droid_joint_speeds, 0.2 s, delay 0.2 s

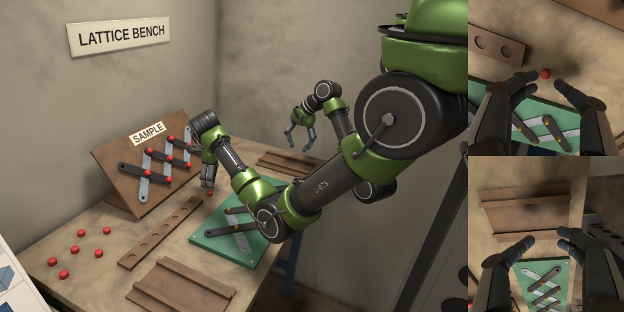R joints 35 -5 141 22 -101 156, 374 -376 96, -1 0 -100, -100 -1 1, 35, tips 0 -26 145, 12 25 146, -12 26 147. L joints -25 26 89 28 -91 135, 572 -52 37, -2 7 -100, 23 -97 -7, 24, tips 0 21 146, 12 -20 146, -12 -21 147. Torso joints 566. Base. Camera 119 702 613, 39 -79 -47, -88 -46 5

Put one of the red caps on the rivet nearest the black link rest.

[0.00, 0.00, 0.00, 0.00, 0.00, 0.00, 0.72, 0.000, 0.000, 0.000, 0.000, 0.000, 0.000, 0.000, 0.000, 0.000, 0.00, -0.04, -0.05, 0.00, 0.07, -0.04, 0.81, 0.000, 0.000, 0.000, 0.000, 0.000, 0.000, 0.000, 0.000, 0.000, 0.000, 0.000, 0.000, 0.00]
